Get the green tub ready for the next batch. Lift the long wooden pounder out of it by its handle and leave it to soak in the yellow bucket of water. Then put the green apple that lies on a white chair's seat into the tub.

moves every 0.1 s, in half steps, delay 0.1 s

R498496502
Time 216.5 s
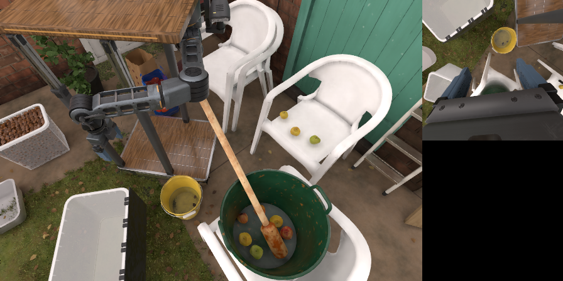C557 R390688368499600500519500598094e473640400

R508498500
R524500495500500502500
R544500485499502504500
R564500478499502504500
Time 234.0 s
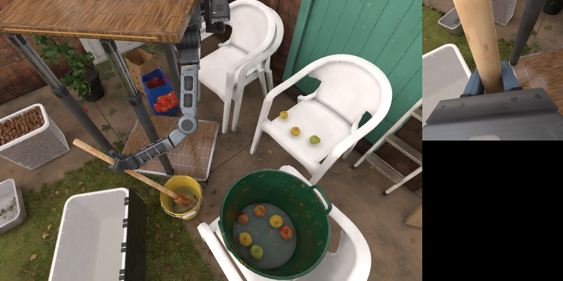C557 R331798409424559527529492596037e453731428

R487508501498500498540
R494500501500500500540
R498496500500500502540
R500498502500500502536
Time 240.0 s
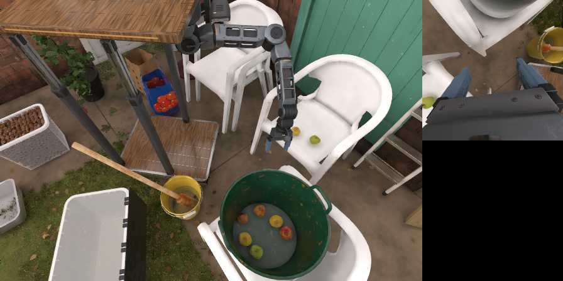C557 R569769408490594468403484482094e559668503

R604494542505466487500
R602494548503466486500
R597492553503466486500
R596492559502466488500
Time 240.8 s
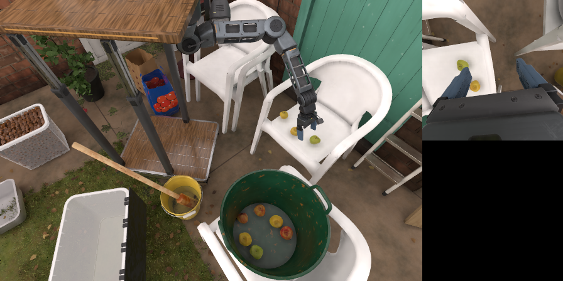C557 R613767433523594476424502435094e559663509

R578488577500468492500
R574488579500470492500
R565488571500474492500
R555488560500476492500
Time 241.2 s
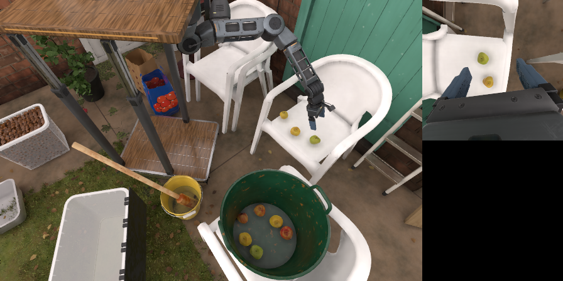C557 R630765450533593482441505419094e558663515

R539490547499482494500
R525494530499490496500
R512496513500496498500
hold
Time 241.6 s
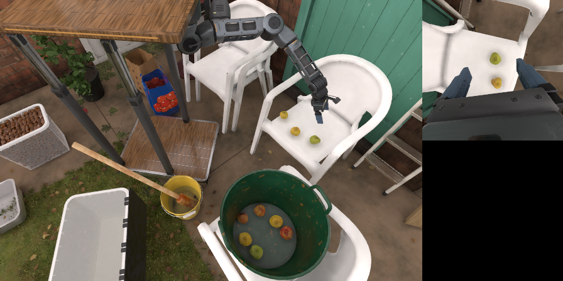C557 R639764459539591485451507413094e558663517

hold
hold
R498496500
hold
R498494498
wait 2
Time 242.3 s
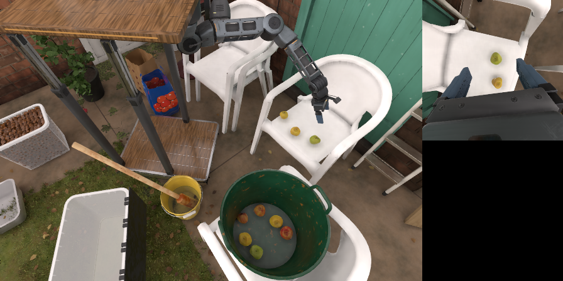C557 R639764459539591486451507413094e558663517

hold
R498500500
R498506500e500514500
R498518500e500524500
R498530502e500534500
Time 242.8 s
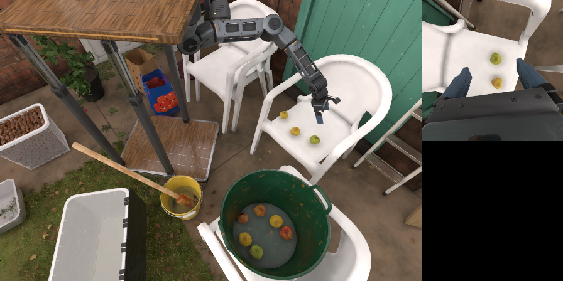C557 R639766459539591486451507413094e558664517

R498536500e500542500
R498544500e500550498
R498550500e501554496
R498544500e500548498
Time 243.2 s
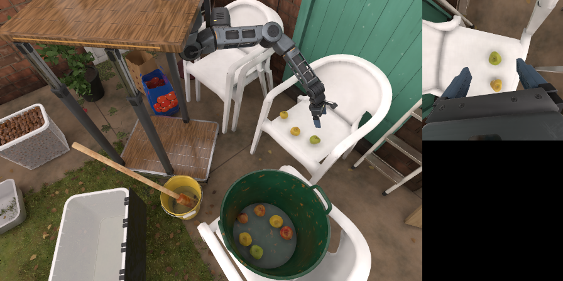C557 R639776459538591486451507413094e558673517

R498542500e500546498
R500538500e500544500
R498542500e500548500
R498540500e500546500
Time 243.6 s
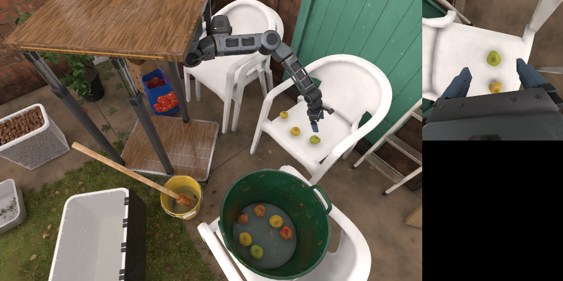C557 R639786459539591486451507413094e558684517

R498540500e500544500
R500540500e500546498
R498540500e500546498
R498532500e500538500
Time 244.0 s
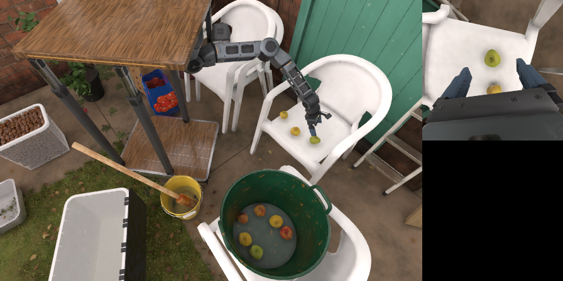C557 R639796459539591486451507413094e558694517

R500530500e500538500
R498538500e500542500
R498540500e500544500
R498536500e500542500
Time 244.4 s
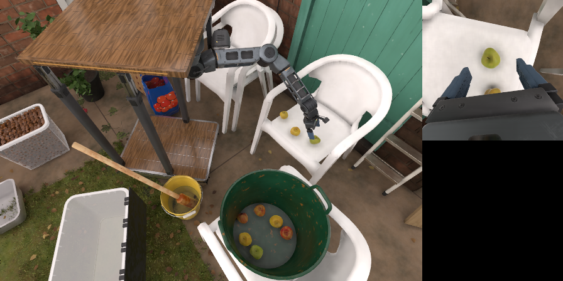C557 R638805459539591486451507413094e558703517

R500530500e500538500
R500522500e500532502
R498510500
hold
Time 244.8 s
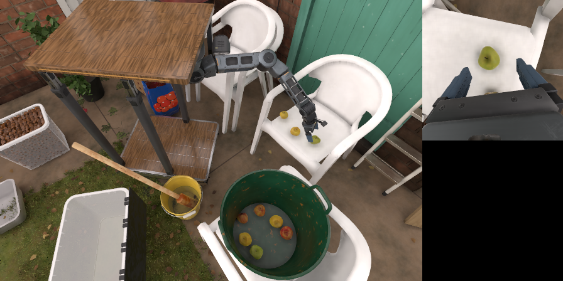C557 R639812459539591486451507413094e558711517

hold
hold
hold
hold
R503510505
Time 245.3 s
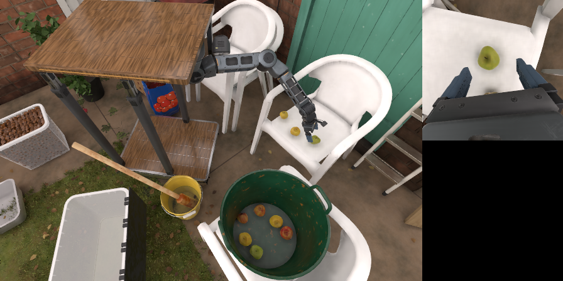C557 R638812458539591486451507413094e558711517

R506522509
R510534510
R515542507
R516548501500498500500
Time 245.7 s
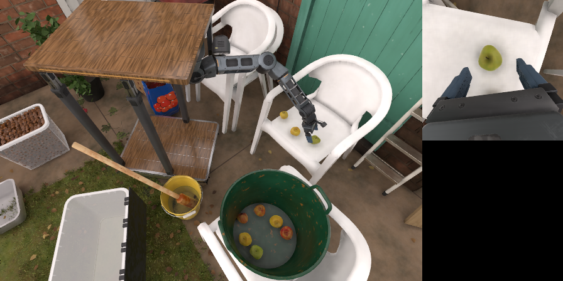C557 R640817460539591486451507413094e557716516

R517546497
R518544493
R518540493
R513530495
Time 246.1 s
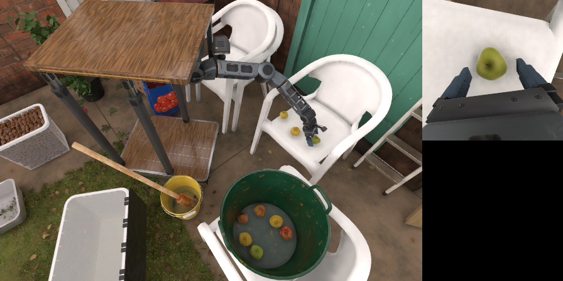C557 R644828460538591486452507413094e556728510

R509518498500500498496
R504510499
R504512499
hold
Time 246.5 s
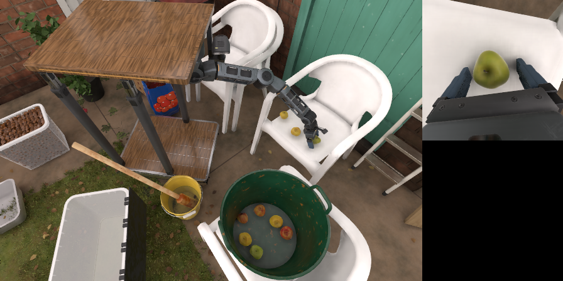C557 R646832459538591485451506413094e555733506

R505510503505498497496
hold
R505510505505496495496
hold
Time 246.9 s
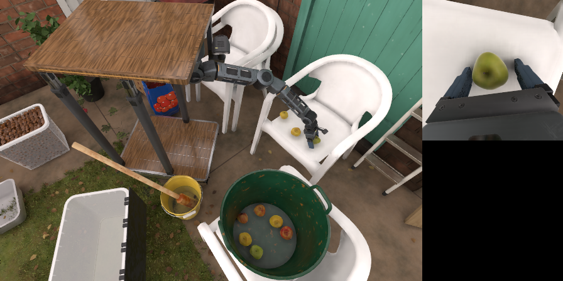C557 R646832458536592483450504413087e555734505

R507508506505498495496
hold
R505508507505496495496
hold
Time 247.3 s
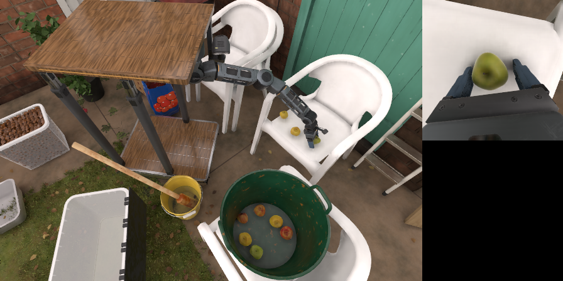C557 R646832458536592483450504413080e555735505

R505508507505498495496
hold
R504508509505498495496
hold
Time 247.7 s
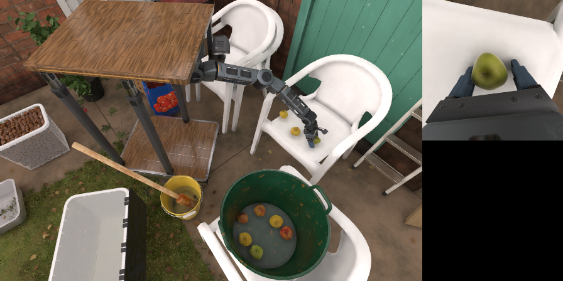C557 R646832458537591483451504413074e555734505

R504508509507498497496
hold
R505508507505498495496
R505508507505498495500
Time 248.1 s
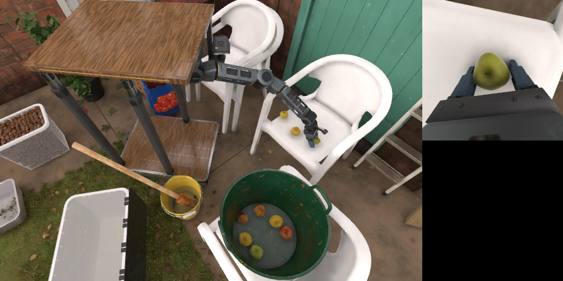C557 R646832458537592483451504413068e555734505

R504508509505498497496
hold
R504508509505500497496
R502502509
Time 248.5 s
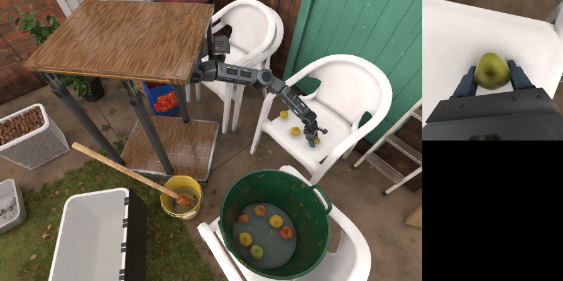C557 R646832458537591483451504413063e555734505

R500488510507498497496
R498462510
R494430501500500498505
R487410495
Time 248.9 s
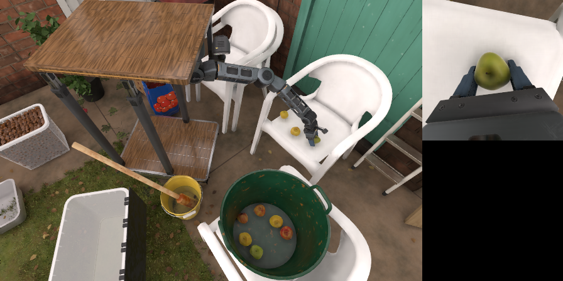C557 R646829459538591486452507413062e556730507

R480400486500502500500
R477398471502504502500
R475404454501508504500
R472410437501508504500
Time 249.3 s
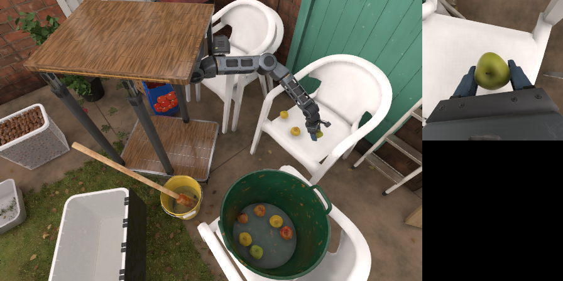C557 R643809456538591486450507413062e558713514

R471416431501508504500
R472418427501510504500
R470420428501510504500
R466424428501510504500
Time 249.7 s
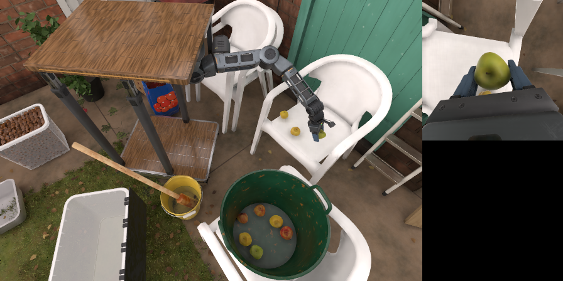C557 R637790441534593484444506417062e559700510

R464426425502510502500
R459430424502510502500
R454434425501510504500
R450436424501510504500
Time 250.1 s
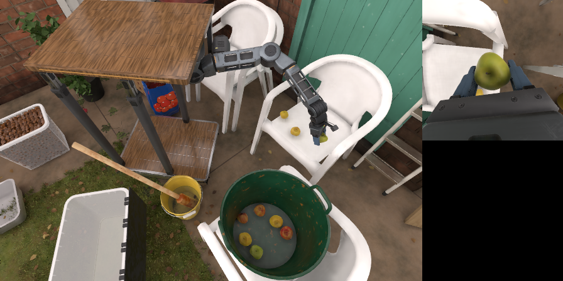C557 R629775425531594483438506422062e558691502

R446440424501510504500
R444444423501510504500
R440448424501512504500
R438452424501512504500
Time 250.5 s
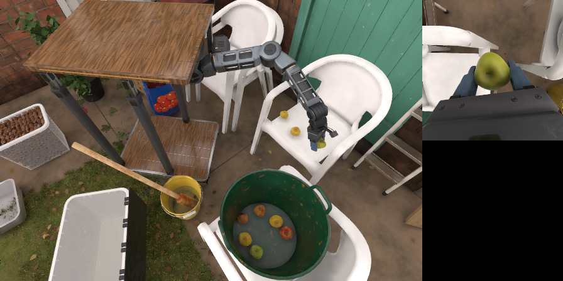C557 R617762408526595481432505427062e557684493

R438452424501510504500
R436454424501510504500
R434452423501510504500
R436454425501510504500
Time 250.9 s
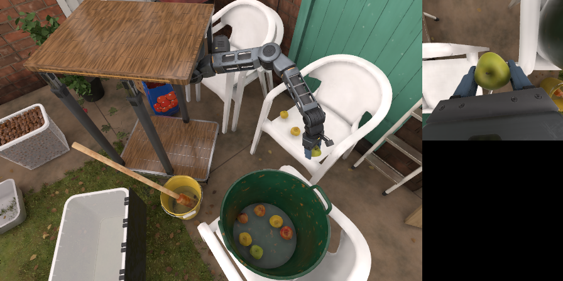C557 R603752390521596480426503433062e555679483

R436456425501510504500e478482440
R434460423501510504500
R433464421502510502500
R431472420502510502500
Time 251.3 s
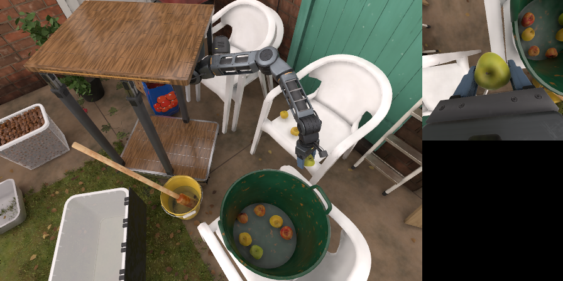C557 R589743373516597480421501439062e550675469

R429482420502510502500
R429490420500508502500
R427500418500506502500
R429508420500506502500
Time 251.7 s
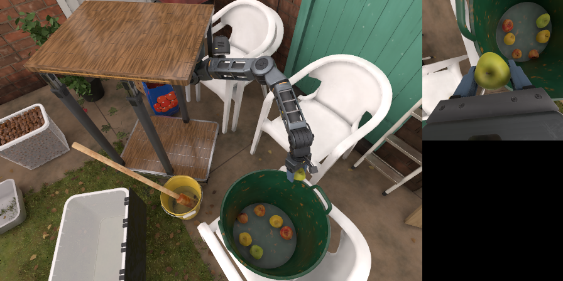C557 R573740355513597480416500445062e544676454

R430516422500506502500
R430524424500504502500
R429534426500504500500
R435538431
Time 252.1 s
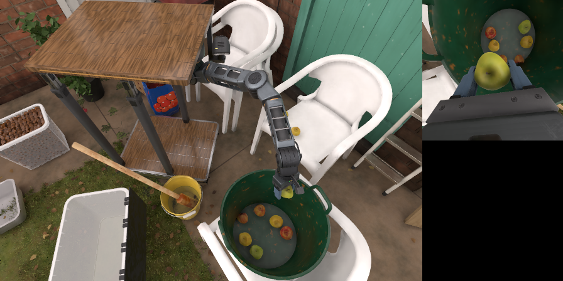C557 R558744337510598480414498448062e535682437

R445538440500502500500
R457532452
R470522469
R481510484
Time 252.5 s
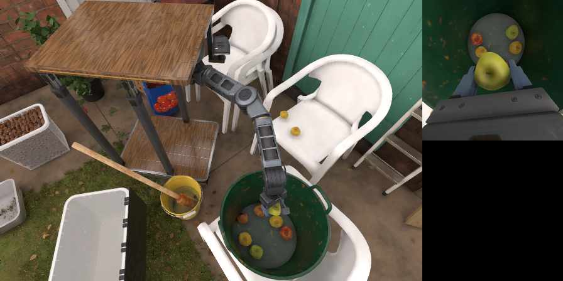C557 R546753324509598481413498450062e524690423

R491502494
hold
R500494502
hold
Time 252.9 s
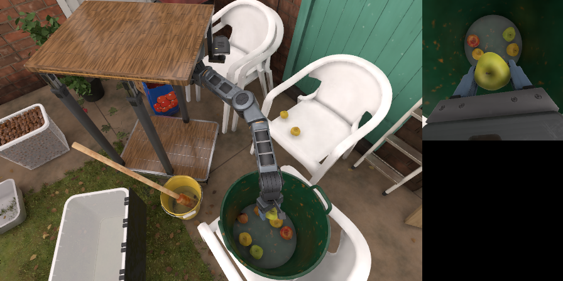C557 R543755321510598480413498450062e522692421

hold
hold
hold
R501494504
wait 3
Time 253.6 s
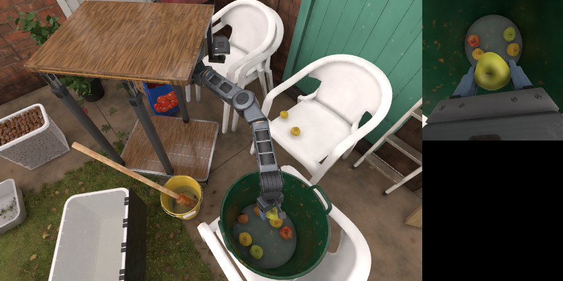C557 R544755322510598480413498450062e522692421

R498512502500498500500
R497530504500496498500
R495552503499492496500
R495570503499490496500
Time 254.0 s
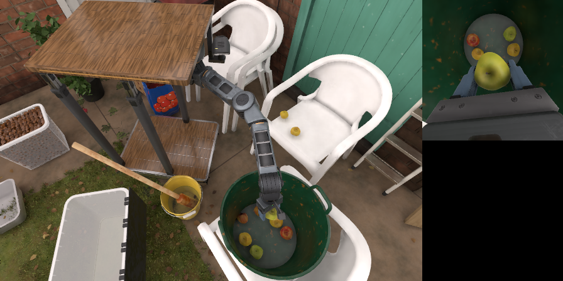C557 R544759322510598481414499449062e522694421

R493588503499488496500
R493594503499486496500
R493598505499486496500
R495592503499488496500
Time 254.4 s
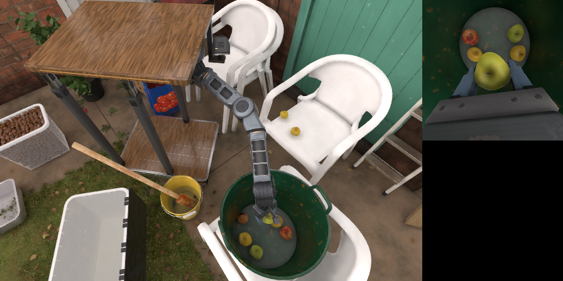C557 R543779322515597482419501441062e522703420

R495580503499490496500
R496566501498494498500
R498554502500496498500
R498550502
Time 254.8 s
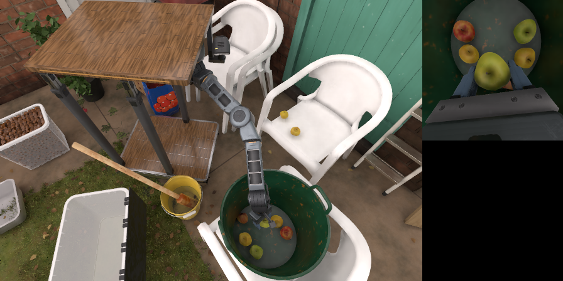C557 R542798322519597482424503435062e518714418

R500538502
R498526502498500500520
R500510502
R500502502500500500500
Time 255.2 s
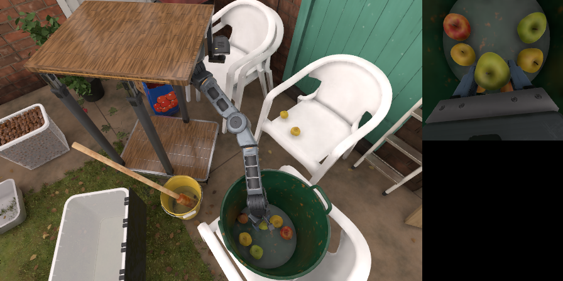C557 R542808322519597483425503434062e515721416

hold
hold
hold
hold
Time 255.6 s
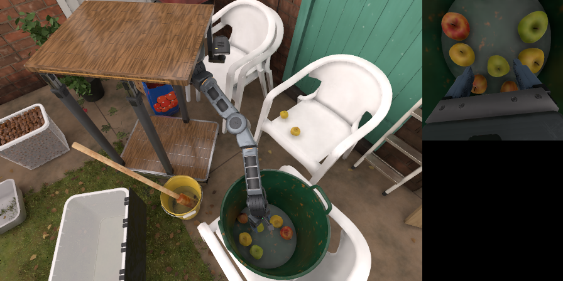C557 R542809322519597483425503434082e515722416

hold
hold
hold
hold
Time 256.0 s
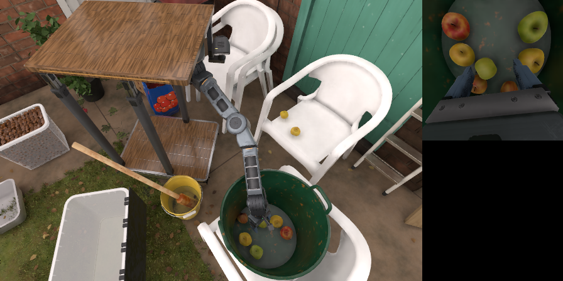C557 R542809322519597483425503434082e515722416

hold
hold
hold
hold
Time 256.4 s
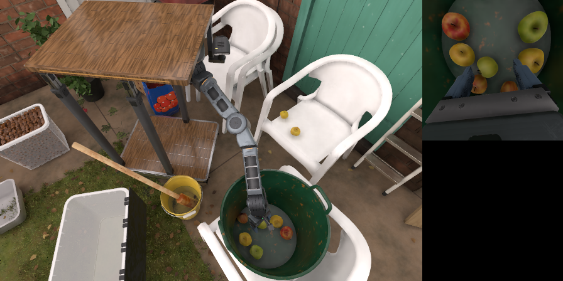C557 R542809322519597483425503434082e515722416

hold
R498482502
R498464500
R500442500
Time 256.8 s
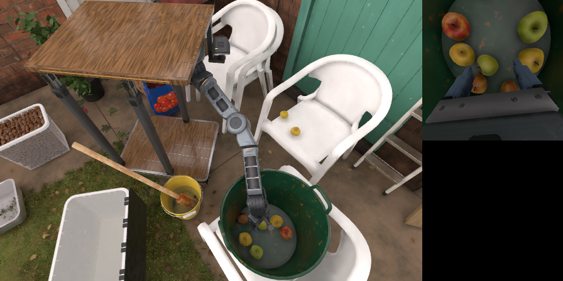C557 R542807322519597483425503434082e515721416

R500426502
R498410502
R496400499498500502500
R493396494e510430512
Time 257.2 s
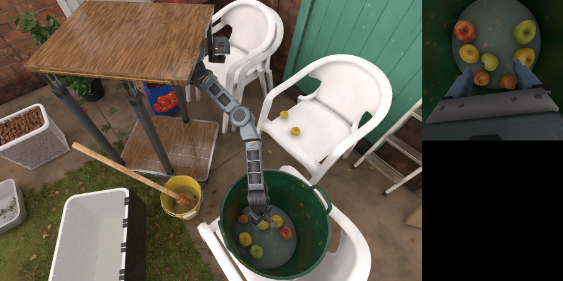C557 R542792322519597483425503434082e520710418

R493396494496500501504e507432507
R489398492494502501500e508442512
R489398494496502501507e505450515
R488394489493502503500e500448510
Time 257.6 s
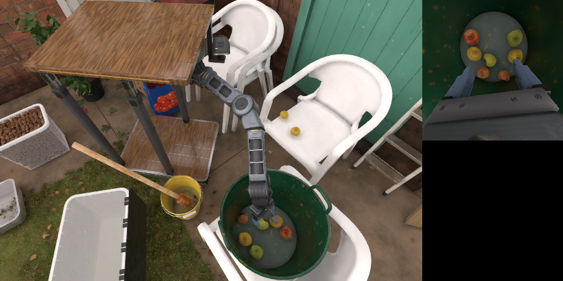C557 R540770321519596479424500434082e522696421

R488400489493500503508
R488398489493500503500
R486400489491502502500
R488410491491502502500
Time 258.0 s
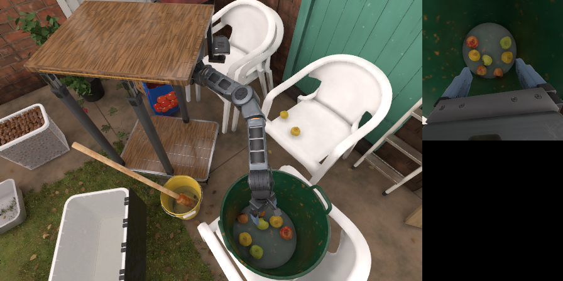C557 R537748318517595474424496435091e521684423

R489424492
R493444494496500501500
R495462497
R498480500
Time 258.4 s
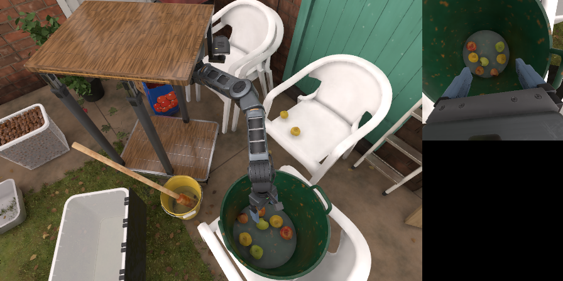C557 R535732316515594470423492436091e520677424

hold
hold
hold
hold
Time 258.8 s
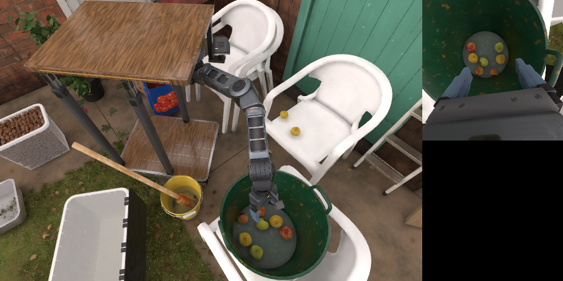C557 R535730316515594469424491436091e519677423

hold
R498496502
hold
hold
